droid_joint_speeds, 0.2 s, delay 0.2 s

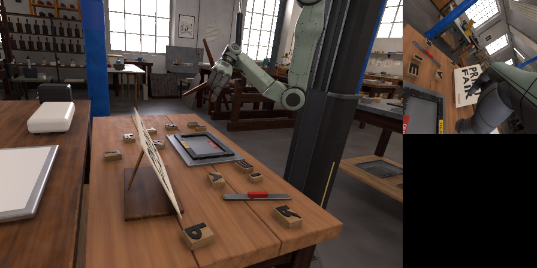R joints 40 -8 133 64 -109 -82, 417 -28 225, 42 15 -89, 32 90 31, 43, tips 20 13 149, 20 99 150, 8 52 90, -14 48 79. Torso joints 788. Base. Camera 737 877 403, -28 -90 -34, -96 27 8

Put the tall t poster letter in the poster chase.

[-0.03, 0.10, 0.01, -0.77, 0.05, -0.05, 0.62, 0.000, 0.000, 0.000, 0.000, 0.000, 0.000, 0.000, 0.000, 0.000, 0.000, 0.000, 0.000, 0.000, 0.000, 0.000, 0.00]
